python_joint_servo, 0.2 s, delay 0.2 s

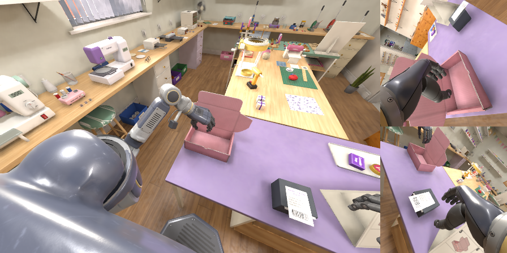R joints 102 74 -76 107 111 -74 -47, 378 -342 1011, 12 13 -98, 66 73 18, 60, tips 15 9 125, 21 84 126, 4 84 125, -13 85 121, -28 87 109. L joints 59 48 -56 107 71 -89 -48, 469 205 971, 26 5 -97, -34 94 -5, 40, tips 15 -19 124, 21 -75 125, 4 -74 125, -13 -75 122, -28 -77 110. Torso joints 570. Base. Head 32 48. Camera 99 40 1430, 56 36 -74, 53 -85 0
right.servo_j([1.776, 1.284, -1.330, 1.869, 1.943, -1.289, -0.812])
right.gripper.move(0.060)
right.move_thumb(0.015, 0.009, 0.125)
right.move_index(0.021, 0.084, 0.126)
right.move_middle(0.004, 0.084, 0.125)
right.move_ring(-0.013, 0.085, 0.121)
right.move_little(-0.028, 0.087, 0.109)
left.servo_j([1.038, 0.835, -0.972, 1.866, 1.232, -1.556, -0.838])
left.gripper.move(0.040)
left.move_thumb(0.015, -0.019, 0.124)
left.move_index(0.021, -0.075, 0.125)
left.move_middle(0.004, -0.074, 0.125)
left.move_ring(-0.013, -0.075, 0.122)
left.move_little(-0.028, -0.077, 0.110)
torso.move(0.570)
base.move(0.000, 0.000, 0.000)
head.move(0.561, 0.839)

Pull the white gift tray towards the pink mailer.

right.servo_j([1.775, 1.288, -1.329, 1.881, 1.939, -1.284, -0.800])
right.move_little(-0.028, 0.086, 0.109)
left.servo_j([1.047, 0.831, -0.970, 1.863, 1.237, -1.558, -0.850])
base.move(0.004, -0.074, -0.056)
head.move(0.559, 0.839)
